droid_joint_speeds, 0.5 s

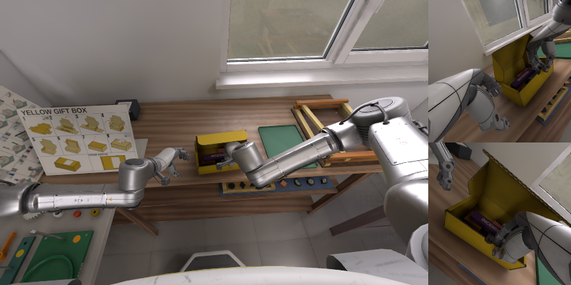R joints 64 47 -106 124 11 -72 111, 523 -103 68, 1 -1 -100, 99 10 1, 4, tips 16 38 135, 25 61 136, 7 56 136, -11 60 131. L joints 40 57 -86 124 -10 -46 98, 503 96 91, 10 -31 -94, -92 33 -21, 59, tips 12 -13 134, 25 -88 135, 6 -88 135, -11 -89 132. Torso joints 808. Base. Camera 131 -5 700, 62 -5 -78, -8 -100 0

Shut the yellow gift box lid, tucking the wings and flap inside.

[0.34, 0.02, 0.14, -0.09, 0.93, 0.22, -0.37, 1.00, 0.001, 0.020, -0.008, -0.002, -0.018, -0.004, -0.001, -0.008, -0.004, 0.000, -0.002, 0.000, 0.00, 0.00, 0.00, 0.00, 0.00, 0.00, 0.00, 0.43, 0.000, 0.000, 0.000, 0.000, 0.000, 0.000, 0.000, 0.000, 0.000, 0.000, 0.000, 0.000, 0.000, 0.000, 0.000, 0.000]
